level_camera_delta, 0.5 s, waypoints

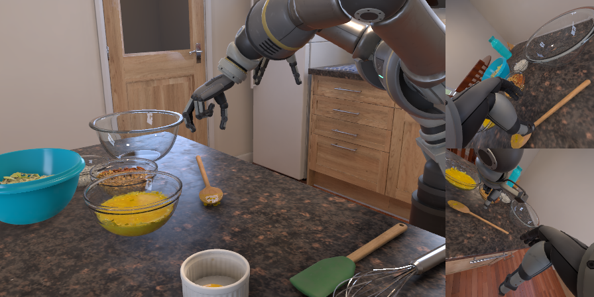R 132 150 1013, 0 100 0, -99 0 13, 81, tips 13 -10 103, 18 89 104, 3 90 105, -11 90 102, -24 88 86. L -37 225 877, 0 100 0, 99 0 14, 52, tips 13 -7 104, 20 -72 105, 5 -71 106, -8 -33 55, -18 -33 50. Camera 355, -1 30 95, 100 2 0

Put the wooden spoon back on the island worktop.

R500500500 L502492498500500500501t500500500i500500500m500499500r500500500l500500499
